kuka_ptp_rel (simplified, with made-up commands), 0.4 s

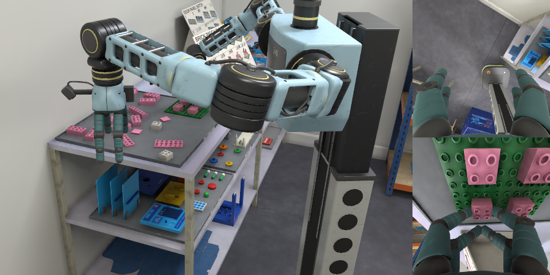R joints 60 103 -96 103 68 -63 38, 261 -605 39, -12 -32 -94, 90 -44 3, 25, tips 18 -19 130, 19 22 131, -19 6 126, -19 -5 126. L joints 106 48 -94 91 -79 98 -47, 504 238 291, 0 0 -100, 0 -100 0, 112, tips 19 66 131, 19 -66 131, -19 -66 131, -19 66 131. Torso joints 720. Base. Camera 379 1082 728, -8 -89 -45, -100 7 2

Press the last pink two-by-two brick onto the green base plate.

R: PTP_REL {A1 0.35, A2 1.40, A3 1.08, A4 1.56, A5 0.22, A6 -1.40, A7 -0.38}
R: GRIP(22.3)
R: SET_thumb({thumb_x -0.1, thumb_y -22.4, thumb_z 8.9})
R: SET_index({index_x 0.0, index_y 36.6, index_z 17.9})
R: SET_middle({middle_x 0.0, middle_y 19.6, middle_z 12.2})
R: SET_ring({ring_x 0.0, ring_y -20.8, ring_z 12.6})
L: PTP_REL {A1 0.01, A2 0.23, A3 0.02, A4 0.09, A5 0.01, A6 0.00, A7 -0.12}
